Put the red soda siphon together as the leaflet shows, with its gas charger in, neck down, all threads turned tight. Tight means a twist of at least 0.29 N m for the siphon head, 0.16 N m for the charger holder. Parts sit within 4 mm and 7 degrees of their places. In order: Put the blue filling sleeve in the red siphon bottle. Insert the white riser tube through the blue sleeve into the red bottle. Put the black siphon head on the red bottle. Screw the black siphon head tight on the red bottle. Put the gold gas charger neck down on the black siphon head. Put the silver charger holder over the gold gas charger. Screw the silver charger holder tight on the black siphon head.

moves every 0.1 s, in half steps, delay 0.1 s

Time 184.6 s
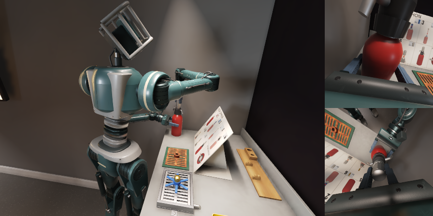C518 R533577518500600500453500588033e565529451 L537620518597518482482500402083e414608501

R501506498498610499500
R503506499498610499500
R503506499498612499500
R502506496498610499500
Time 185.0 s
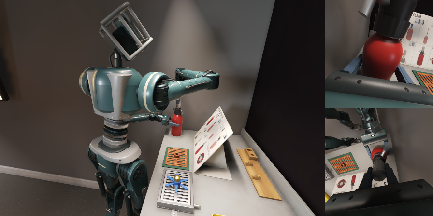C518 R533577518499600500532500595033e565527450 L537620518597518482482500402083e413608502

R502506496499610497500
R502506496498610499500
R502506496498610499500e497488501
R502506496498610499500
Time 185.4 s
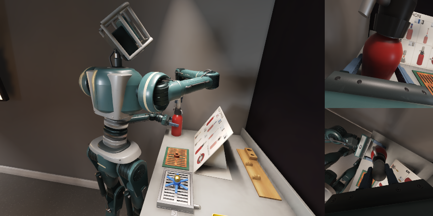C518 R533577518500600500591500541033e565526450 L537620518597518482481500402083e413608501

R502506496500610500500
R502506496500610500500
R501508498498610499500
R501508498498610499500
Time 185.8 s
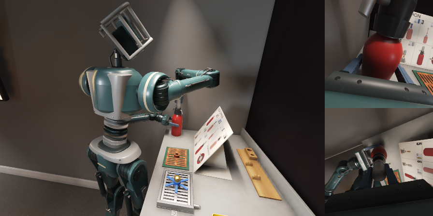C518 R533577518500600501592500462033e565524450 L537620518597518482481501402083e413608501

R501508498498610499500e498488499
R500508496500610500500 L500500500
R499506497500610500500
R499508497498610499500
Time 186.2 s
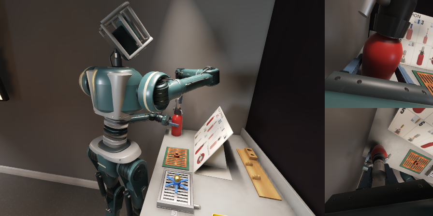C518 R533577518500600501535501406033e564521450 L537620518597518482481500402083e413608501

R501508498498610499500
R501506498498612499500
R501506498500610500500e496486500
R499506497500602500500
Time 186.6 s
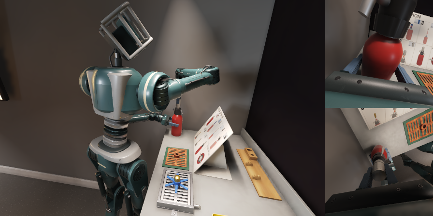C518 R533578518500600500455500410033e564520450 L537620518597518482482500402083e413608501

R499500497498566499500
R498492499
R500492500
hold
